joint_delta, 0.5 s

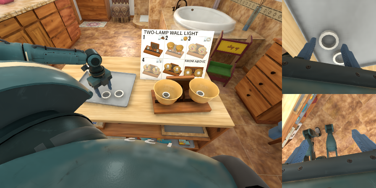R joints 109 52 -85 125 -69 99 -105, 340 -181 284, 0 0 -100, 0 -100 0, 110. L joints 67 96 -91 113 83 -68 107, 307 471 48, 0 0 -100, 100 -3 0, 64. Torso joints 352. Base. Head 38 49. Camera 91 48 516, 52 40 -75, 61 -79 0

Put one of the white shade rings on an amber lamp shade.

L489494491500485521511500 B500500500
